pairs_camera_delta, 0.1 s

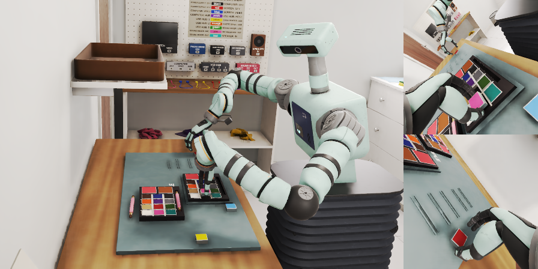R -15 52 1705, -5 95 31, -95 6 -32, 46, tips 13 10 104, 18 68 105, 4 69 105. L 11 172 1340, -5 95 31, 13 31 -94, 27, tips 13 -18 104, 18 -57 105, 3 -58 105. Base. Camera 626, 5 -95 -31

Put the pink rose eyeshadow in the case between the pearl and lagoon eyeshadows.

R: position x=+0 y=+4 z=+1 grip=-3 thumb thumb_x=+0 thumb_y=+3 thumb_z=+0 index index_x=-1 index_y=-2 index_z=+0 middle middle_x=+0 middle_y=-3 middle_z=+0 | L: position x=+0 y=+1 z=+1 rotation rx=-0.3 ry=-0.1 rz=-0.5 grip=-15 thumb thumb_x=+0 thumb_y=-5 thumb_z=+0 index index_x=+0 index_y=+4 index_z=+0 middle middle_x=+0 middle_y=+1 middle_z=+0
